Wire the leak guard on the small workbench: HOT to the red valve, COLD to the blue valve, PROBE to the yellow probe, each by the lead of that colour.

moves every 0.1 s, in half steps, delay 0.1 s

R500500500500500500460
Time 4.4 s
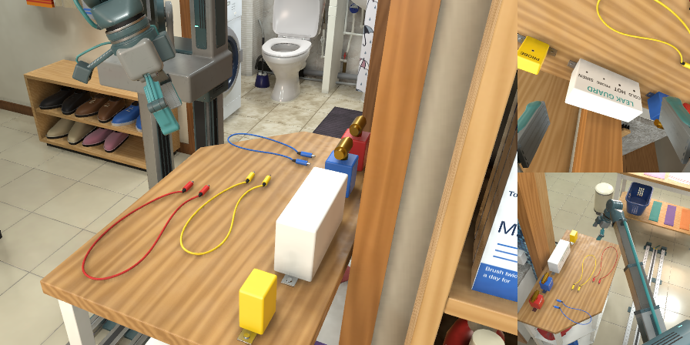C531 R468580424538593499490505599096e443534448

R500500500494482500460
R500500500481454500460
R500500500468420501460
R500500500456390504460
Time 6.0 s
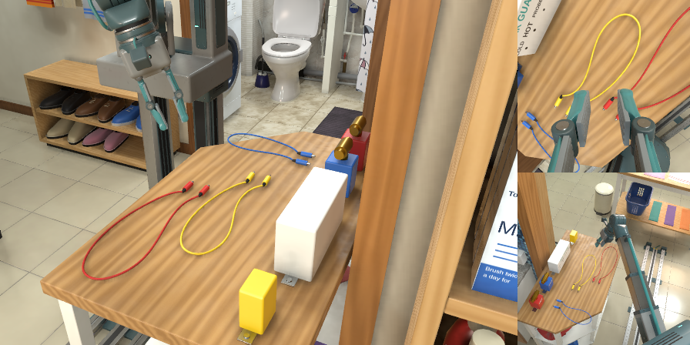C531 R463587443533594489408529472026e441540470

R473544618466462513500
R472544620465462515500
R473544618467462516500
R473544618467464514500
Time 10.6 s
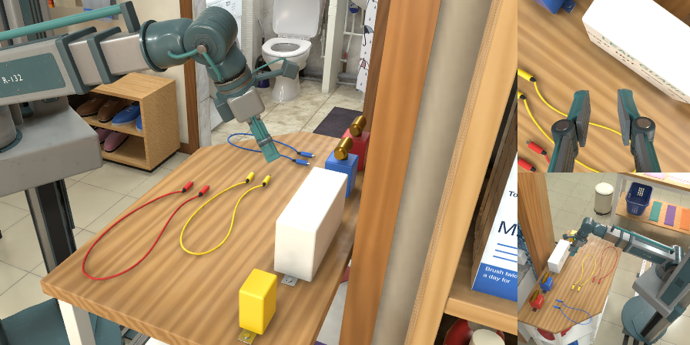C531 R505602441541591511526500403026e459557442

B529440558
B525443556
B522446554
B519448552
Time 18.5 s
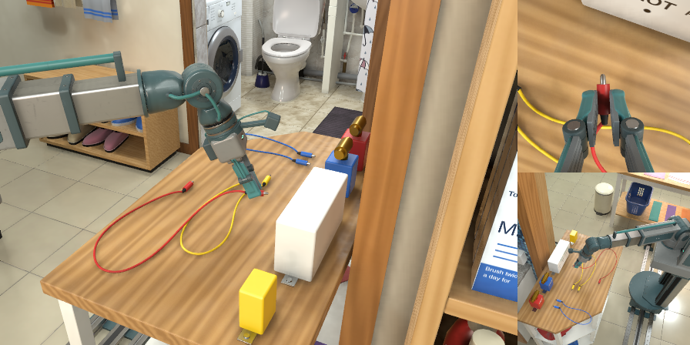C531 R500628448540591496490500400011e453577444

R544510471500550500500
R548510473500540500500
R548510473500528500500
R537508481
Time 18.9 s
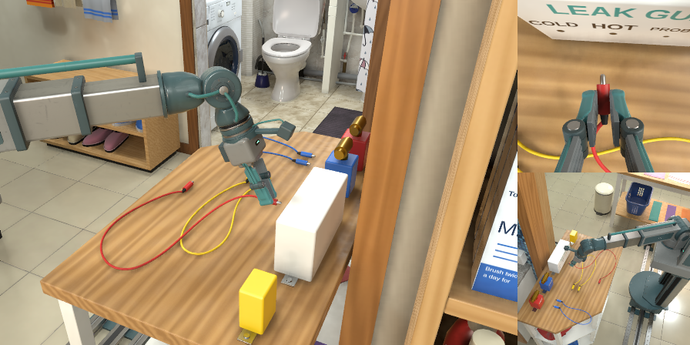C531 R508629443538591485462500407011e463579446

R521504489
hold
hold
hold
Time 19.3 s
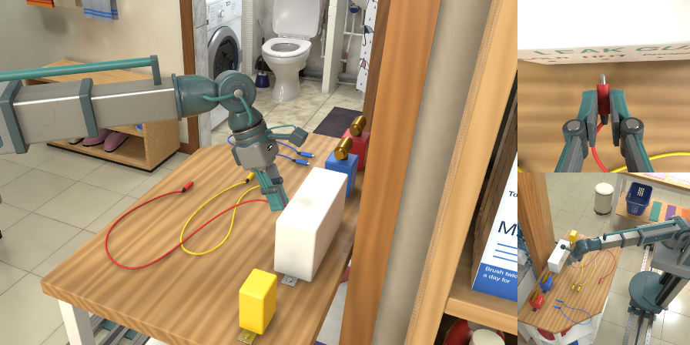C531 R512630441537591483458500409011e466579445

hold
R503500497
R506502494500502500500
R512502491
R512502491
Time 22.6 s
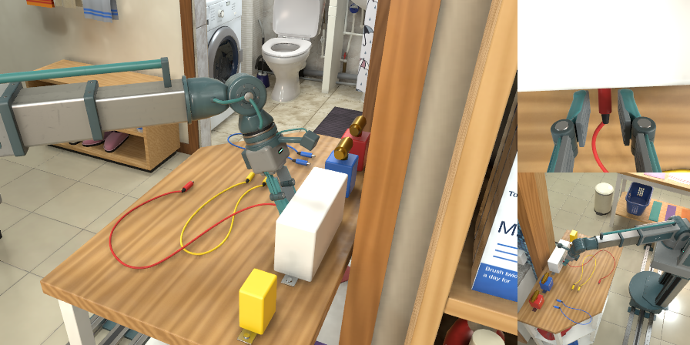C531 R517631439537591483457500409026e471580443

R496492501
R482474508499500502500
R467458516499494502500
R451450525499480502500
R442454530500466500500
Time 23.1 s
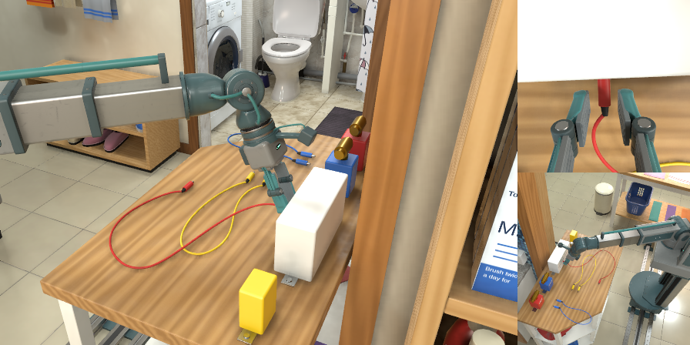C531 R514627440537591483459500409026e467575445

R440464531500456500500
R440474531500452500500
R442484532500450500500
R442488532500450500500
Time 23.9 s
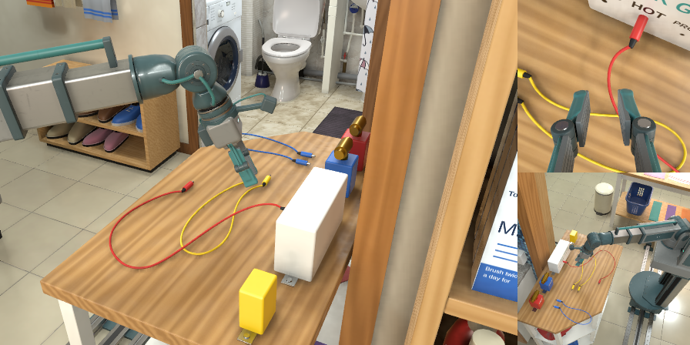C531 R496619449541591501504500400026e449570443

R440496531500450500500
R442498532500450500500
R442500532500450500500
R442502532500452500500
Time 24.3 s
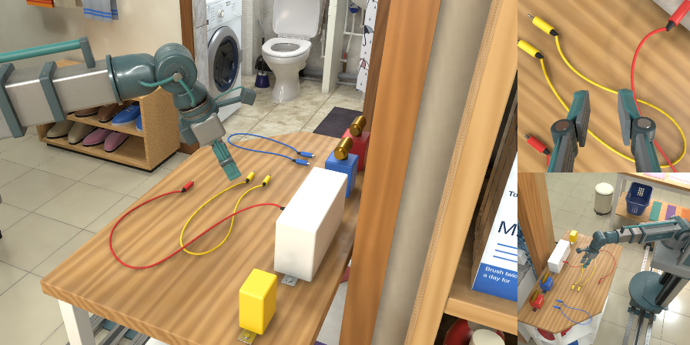C531 R487619454539591512531500405026e441570441

R440504531500452500500
R440506531500450500500
R442508532502450501500
R442512532501450503500
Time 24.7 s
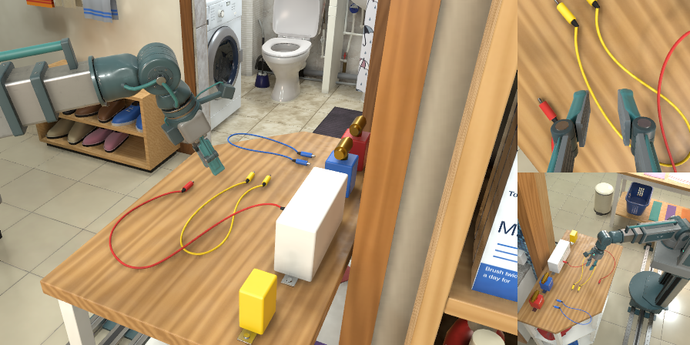C531 R478619459534591522554500416026e434571440

R444516533501450503500
R445524533500450500500
R447532534500450500500
R454540532500454500500
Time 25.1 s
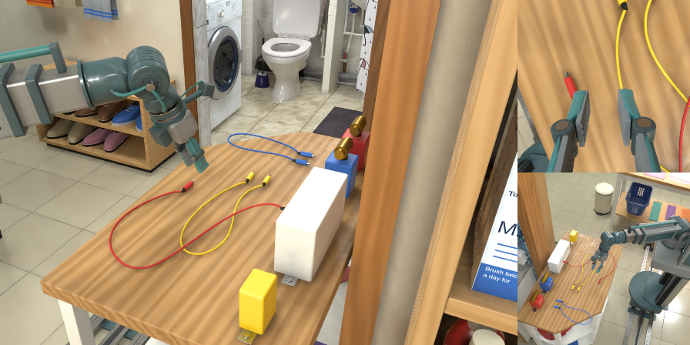C531 R469621464526591531575500434026e429573440

R466550530500464500500
R479548522500474500500
R488536515
hold
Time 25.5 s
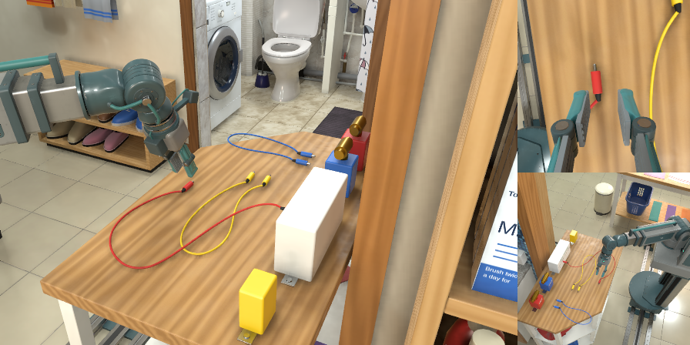C531 R463628469520591536588500452026e427578442

hold
hold
hold
R501514503
R502528507500498500500
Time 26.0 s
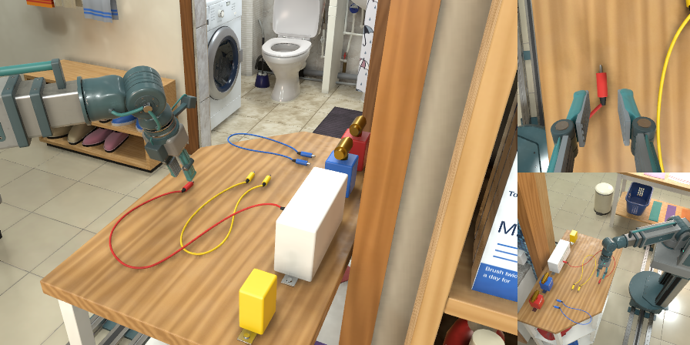C531 R462631469519591536589500454026e427580442

R502542511502496501500
R503546514
R505542515500496500500
R504534512500498500500
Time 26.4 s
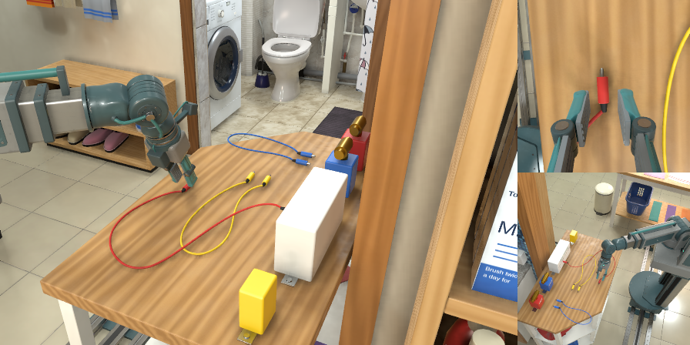C531 R462636471518591537590501456026e428584443

R504520508
hold
hold
R500500500500500500474
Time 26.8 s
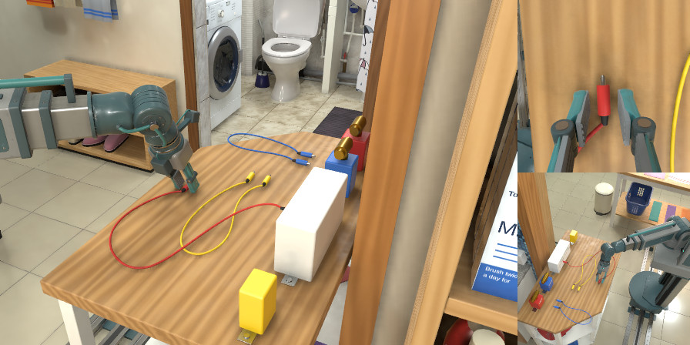C531 R463640472518591537590501456026e429588444

hold
hold
hold
hold
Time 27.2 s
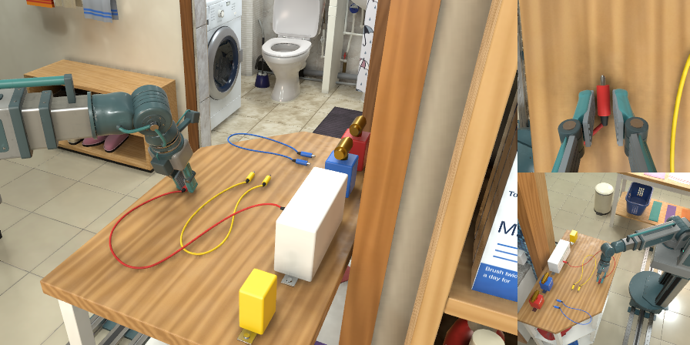C531 R463640472517591537590501456012e429588444

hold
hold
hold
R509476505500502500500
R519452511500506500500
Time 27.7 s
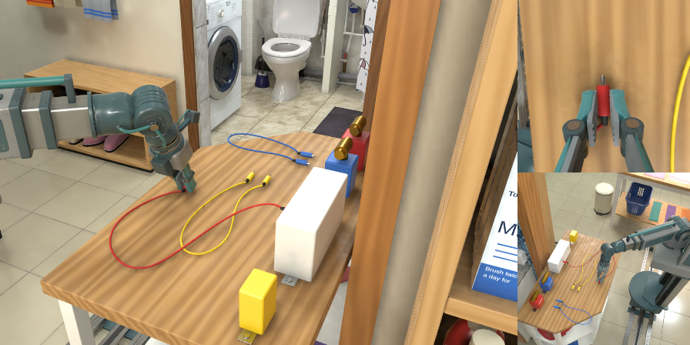C531 R463640472518591537590501456011e429588444

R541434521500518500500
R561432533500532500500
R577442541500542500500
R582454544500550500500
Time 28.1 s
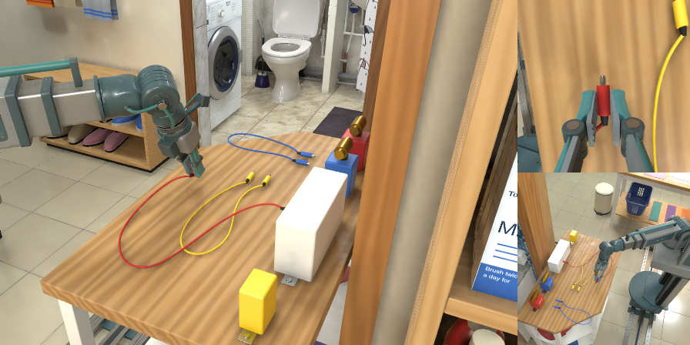C531 R469631476521591535585501447012e432581447

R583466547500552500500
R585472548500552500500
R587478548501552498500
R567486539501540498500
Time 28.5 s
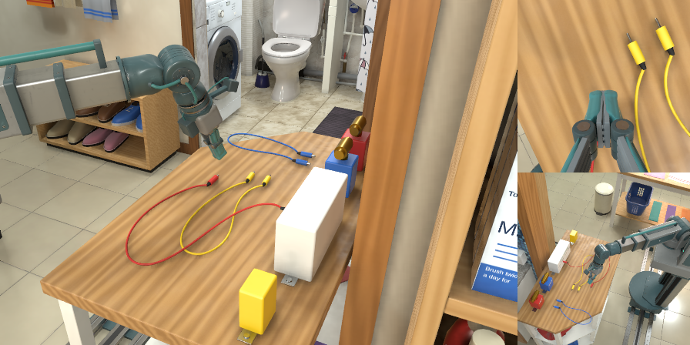C531 R482625483529592528567501426000e441576457

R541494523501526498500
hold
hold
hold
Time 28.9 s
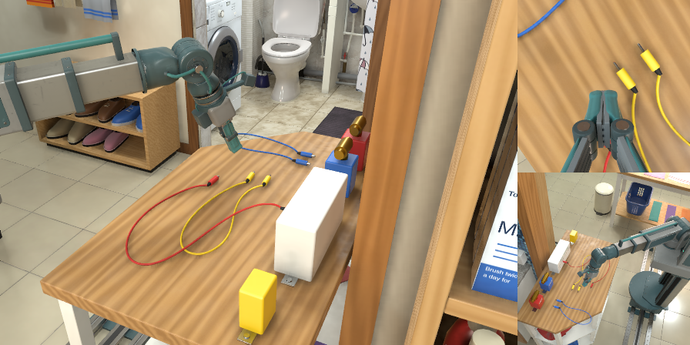C531 R489624487534591523556500417000e447574464

hold
R486502486500490500526
R472506473500478500500
R459510462500466500500
R452512457501456498500
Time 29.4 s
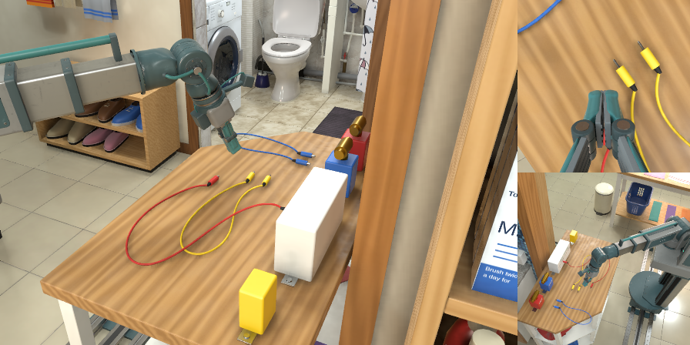C531 R488624485533591524559500419004e446574462

R452516457501452498500
R452520457501452498500
R459528462501456498500
R466534471500462500500
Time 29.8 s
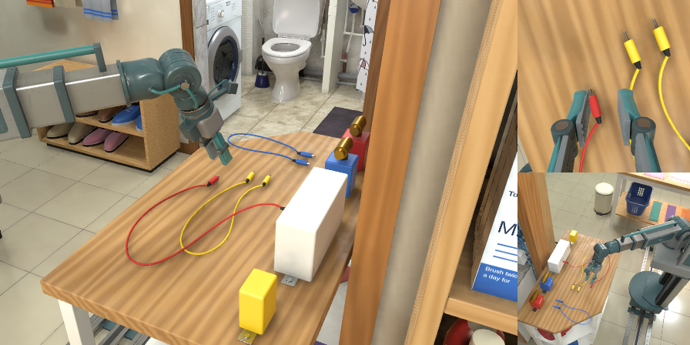C531 R480626479527591532576500435026e441577453

R477528481500474500500
hold
hold
hold
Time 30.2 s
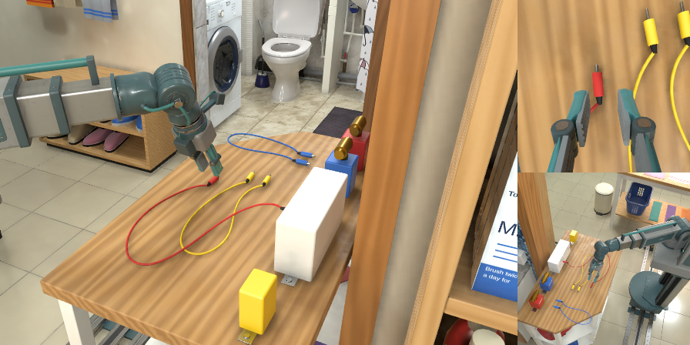C531 R476631475522591536586500449026e439580447

hold
R500514506
R500526511500498500500
R502540518
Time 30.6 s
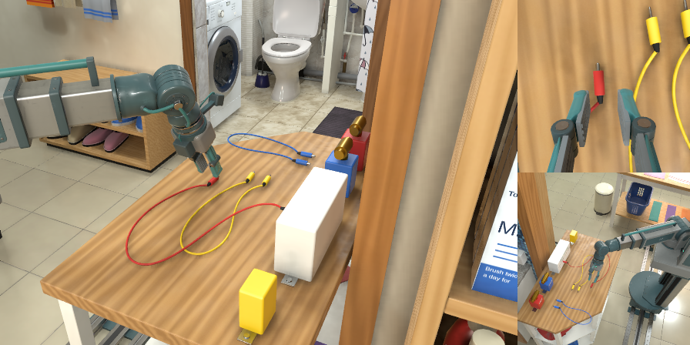C531 R476632475521591536586500450026e439581447

R504544518
R505540517
R504532512
R504520508
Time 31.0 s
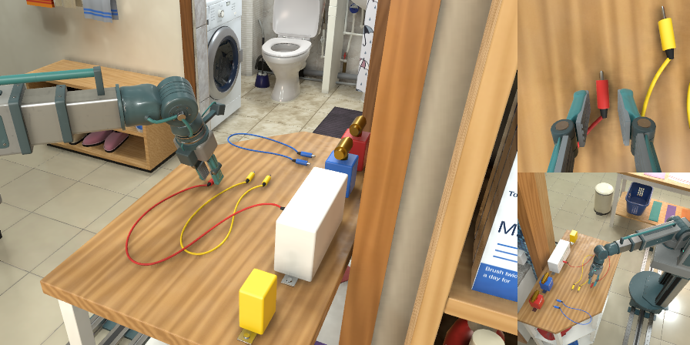C531 R476638478521591536587500451026e440586449

hold
hold
R500500500500500500474
hold
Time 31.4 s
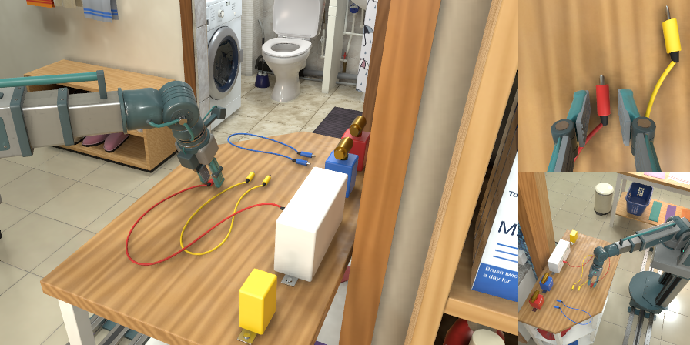C531 R476640478521591536587500451026e440588450

hold
hold
hold
hold
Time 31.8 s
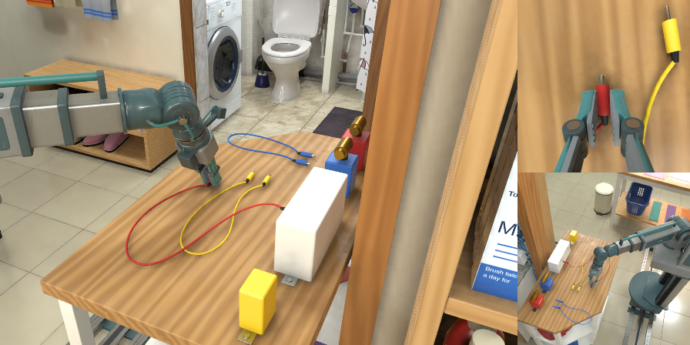C531 R476640478521591536587500451011e440588450

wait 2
R508476503500502500500
R516454508502506501500
R532436516502518501500
R548434526500530500500
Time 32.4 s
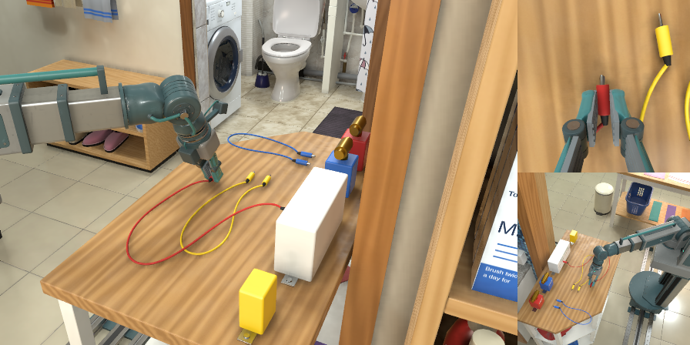C531 R478636479521591536586500449011e441586451

R560442534500542500500
R565452538500546500500
R567464539500550500500
R569472540500550500500
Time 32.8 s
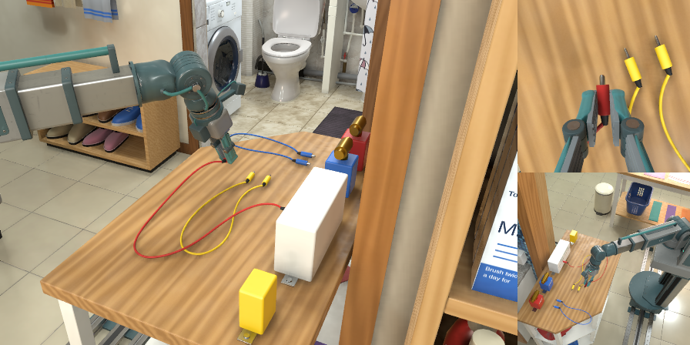C531 R487627484528591531573500432011e446578457

R570478542500550500500
R569482544500550500500
R571488545501550498500
R571490545501550498500
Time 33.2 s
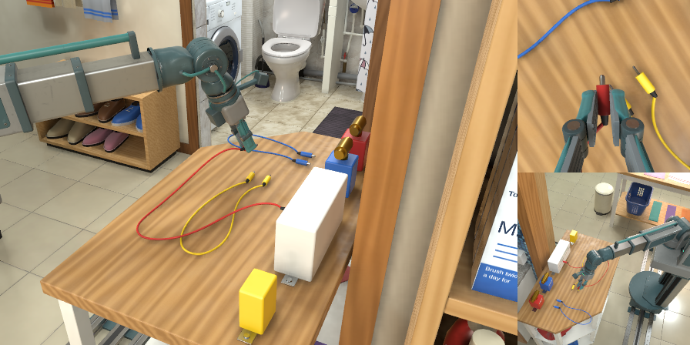C531 R497624490535591522553500415011e453574467

R572494543501550498500
R572494543500550500500
R572498543500552500500
R572500543500552500500
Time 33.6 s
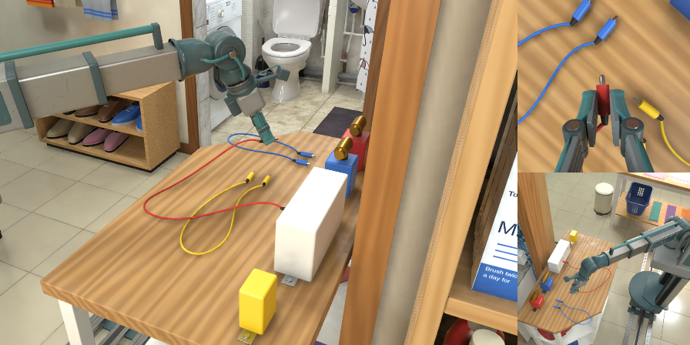C531 R509623497540591512528500404011e462573478

R572502543500552500500
R572502541500550500500
R572504541500550500500
R573508539501550498500
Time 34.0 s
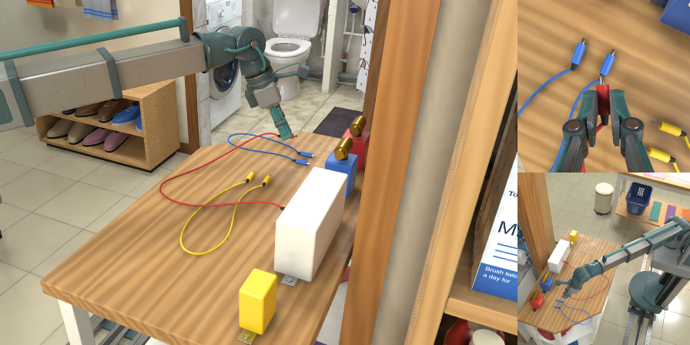C531 R520623504541591500500500400011e473573491

R573512535500550500500
R574518531500550500500
R578524526500548500500
R581532518500544500500
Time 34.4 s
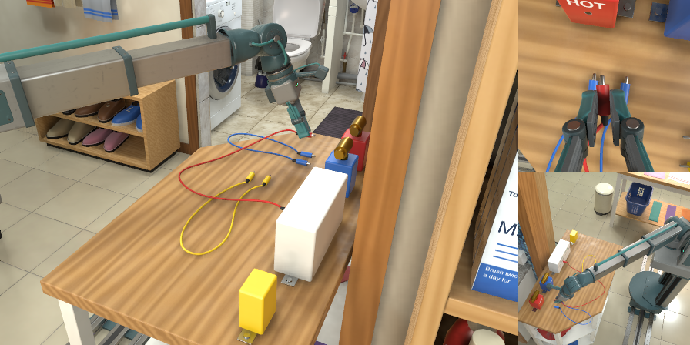C531 R531625509540591489473500404011e485574502

R575532506500532500500
R563528495
R541518493
hold
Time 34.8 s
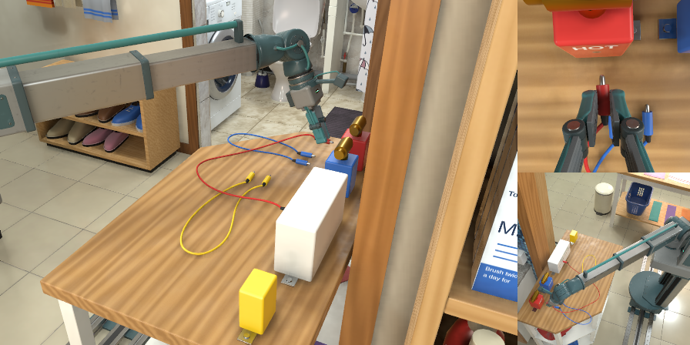C531 R543630510537591482457500410011e498578509

hold
R503500499
hold
R501500498500502500500
R500500500
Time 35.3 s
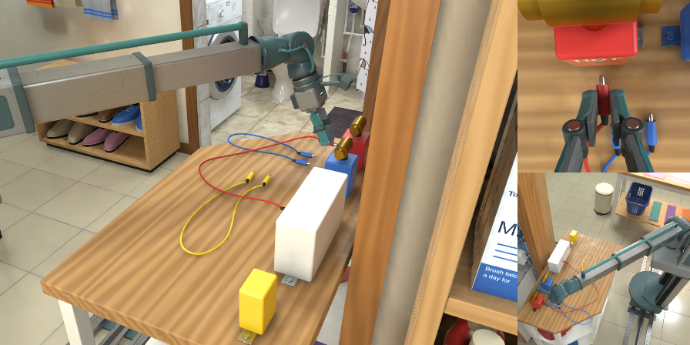C531 R544631510537591482457500410011e501579508

hold
hold
hold
R504500499
R511500500
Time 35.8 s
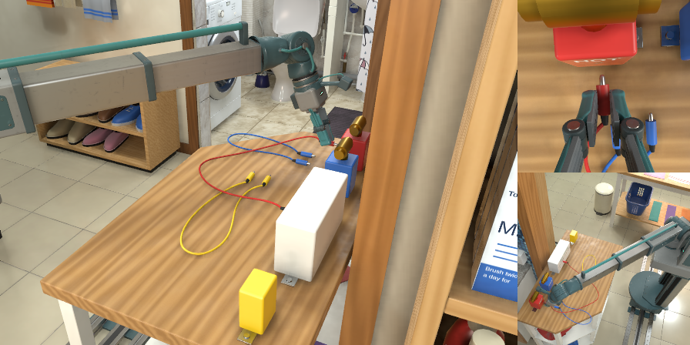C531 R544631510537591482456500410011e501579509

R513500498
R516500497
R515500495
R515500495
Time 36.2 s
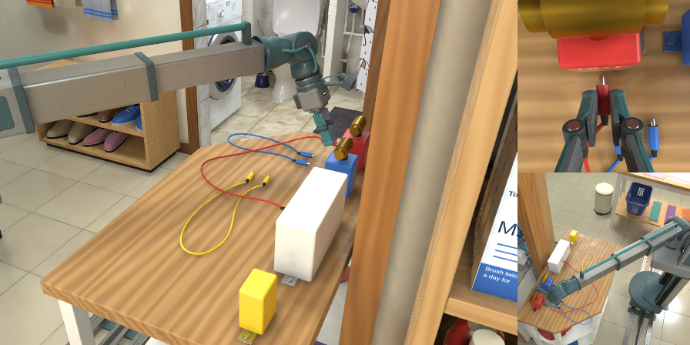C531 R546631510537591482456500410011e502579508

R515500493
R515500495
R515500493
R518500492499500497500
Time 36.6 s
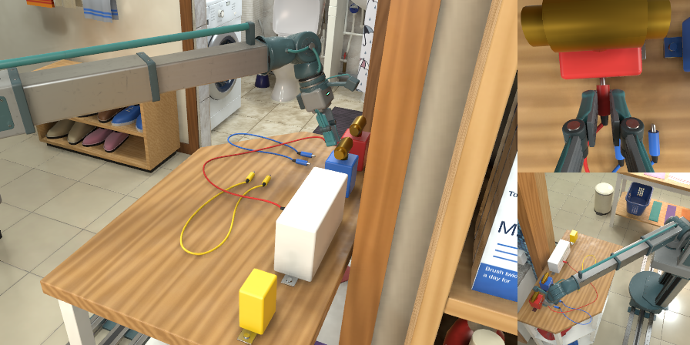C531 R548631509537591482456500410011e505579508

R520502490
R520502490
R521502489
R518502492
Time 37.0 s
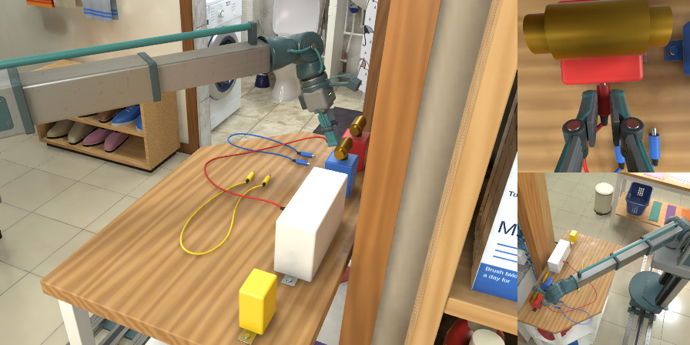C531 R549631509537591482456500410011e506579508

R508500496
R503500499
R498500499
R495500502
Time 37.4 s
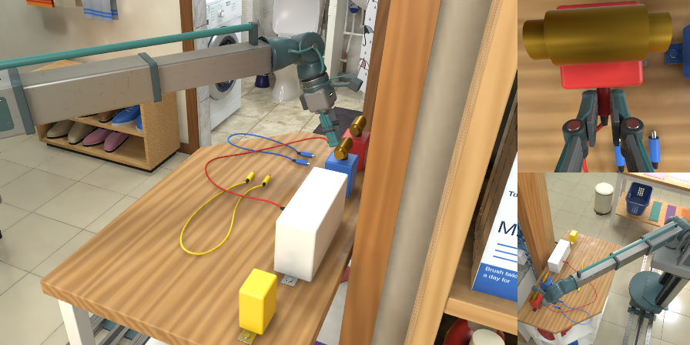C531 R549631509537591482456500410011e506579507

R493500502
hold
hold
R500500500500500500500
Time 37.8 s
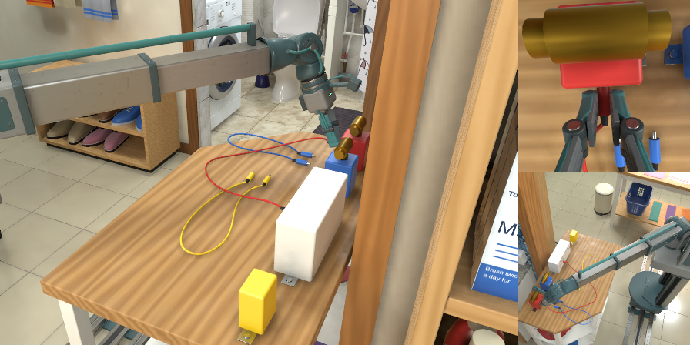C531 R549631509538591482456500410011e505580507

hold
hold
hold
R499500502500500500515
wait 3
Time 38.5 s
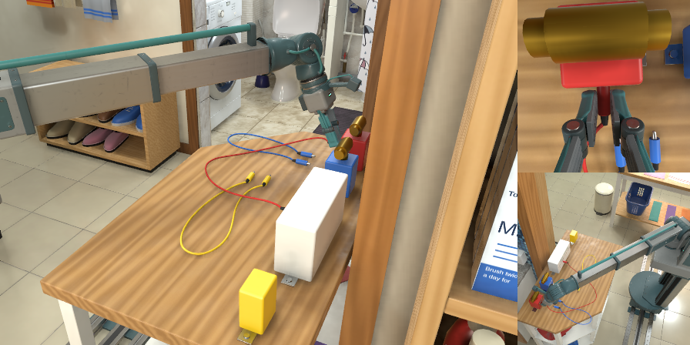C531 R549631509538591482456500410015e505580508

hold
hold
R498496499
R486478503
R468460507
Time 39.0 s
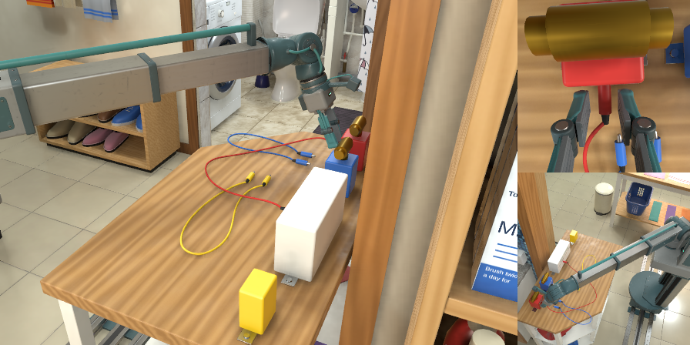C531 R549631509538591482456500410026e505580508

R437450505
R408454495499498497500
R388482481497498497500
R383514470497498497500
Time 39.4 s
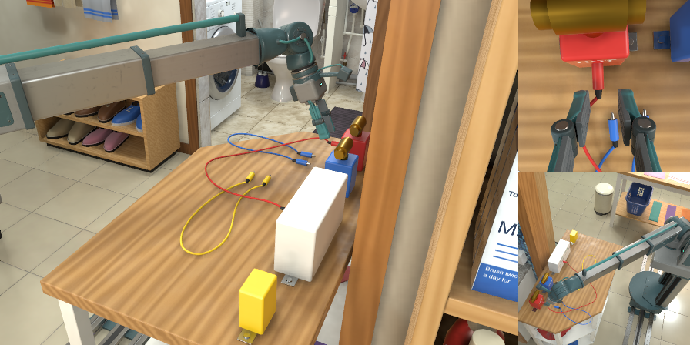C531 R542624509538590482456500410026e498574508

R406542472497498497500
R437554475
R468544484
hold
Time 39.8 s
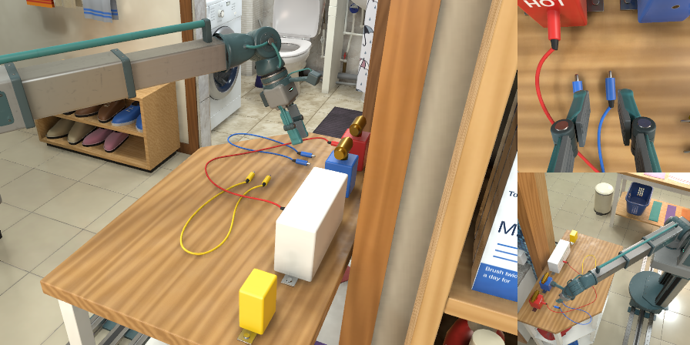C531 R526628505540589481458500409026e481578504

hold
hold
hold
hold
hold
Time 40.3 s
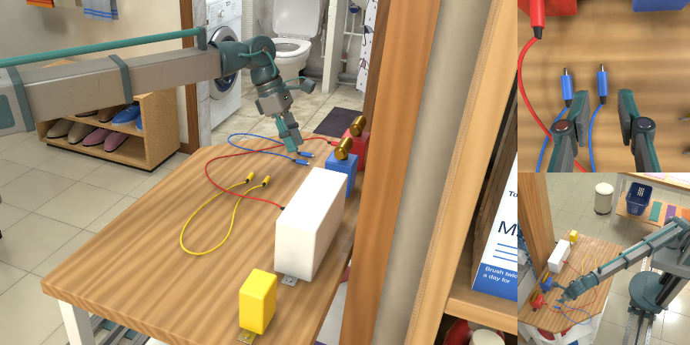C531 R524631504541589481458500409026e479581503

hold
R501500498
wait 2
R504514499
R510528497
R517540495501498498500
R519544494
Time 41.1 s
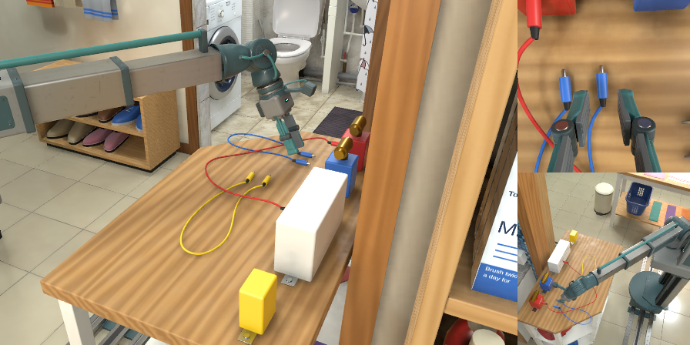C531 R525633504540589481458500409026e480582502

R517538493
R513532494
hold
R504510499
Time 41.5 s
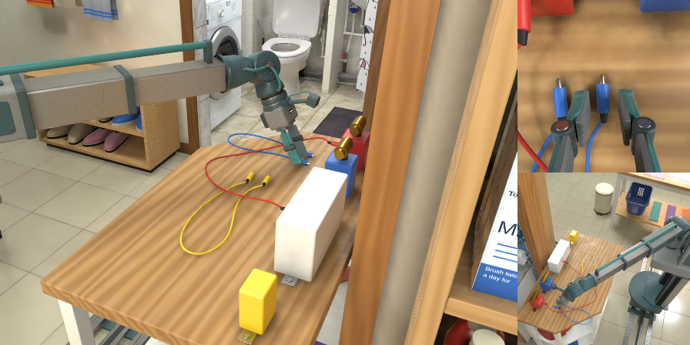C531 R528640503541589481458500409026e482589501

hold
R500500500500500500474
R500500500
hold
hold
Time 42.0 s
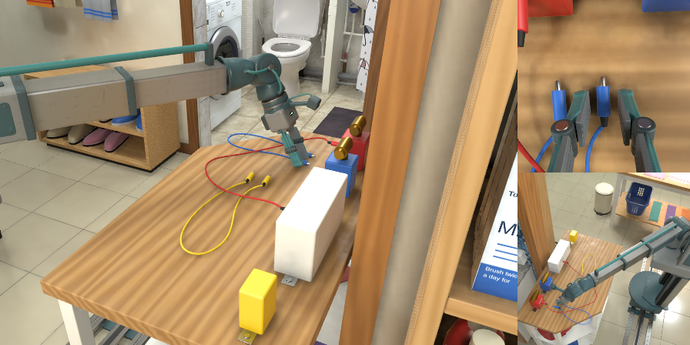C531 R528640503541589481458500409026e482589501

hold
hold
hold
hold
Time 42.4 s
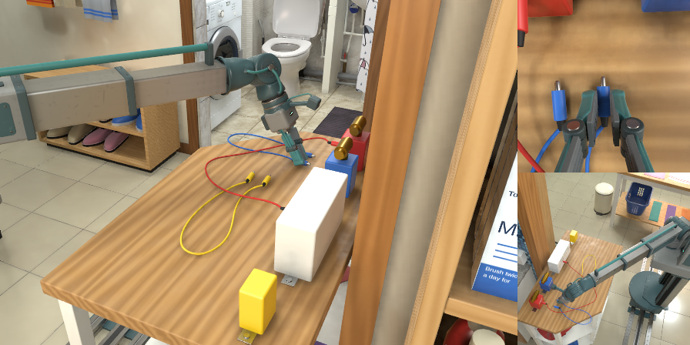C531 R528640503541589481458500409011e482589501

R498476495
R495450485
R486424463
R476416436
